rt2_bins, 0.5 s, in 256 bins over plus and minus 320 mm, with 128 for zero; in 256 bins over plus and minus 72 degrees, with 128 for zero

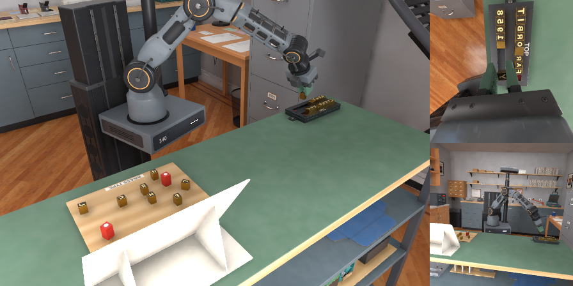R 511 371 958, 7 49 -87, 99 -15 -1, 19. Base. Camera 975 -764 1442, -53 67 -51, 79 61 -2

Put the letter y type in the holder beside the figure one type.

0 130 142 120 128 128 117 255 128 128 128
